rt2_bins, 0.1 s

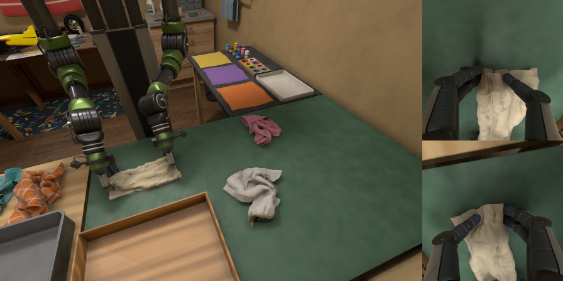R 482 -151 17, 0 0 -100, -100 5 0, 38, tips 0 -30 146, 12 26 147, -12 26 147. L 466 69 18, 1 0 -100, 100 7 1, 35, tips 0 26 146, 12 -25 147, -12 -26 147. Base. Camera 986 84 600, -69 21 -70, 32 95 -4

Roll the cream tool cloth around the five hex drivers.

0 128 128 128 128 128 128 197 128 130 128 128 127 128 128 127 128 128 128 128 128 128 128 206 128 127 128 128 129 128 128 129 128 128 128 128
